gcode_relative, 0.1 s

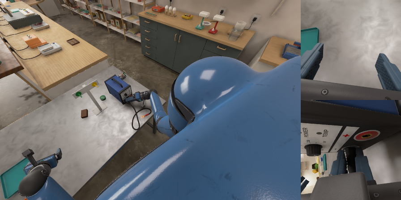R 585 -342 858, 68 64 -36, 0 -49 -87, 19. L 549 224 976, 74 2 -67, -24 -93 -29, 94. Base. Camera 80 -56 1617, 39 -44 -81, -75 -66 0

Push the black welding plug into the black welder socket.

T1 G91 G1 X0.0 Y0.0 Z0.0 A0.0 B0.0 C0.0 S34.5
M100 (base) 0.1 0.2 0.0
